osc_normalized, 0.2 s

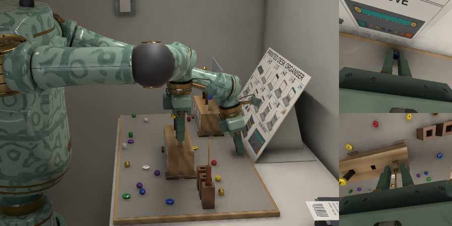R 462 -40 933, 1 0 -100, 1 -100 0, 24. L 656 65 830, 25 0 -97, 0 -100 0, 13. Camera 348 -1192 1412, 7 94 -34, 100 -8 -1

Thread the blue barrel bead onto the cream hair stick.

[0.029, -0.005, 0.052, 0.000, 0.000, 0.000, 0.57, 0.000, 0.000, 0.000, 0.000, 0.000, 0.000, 0.99]
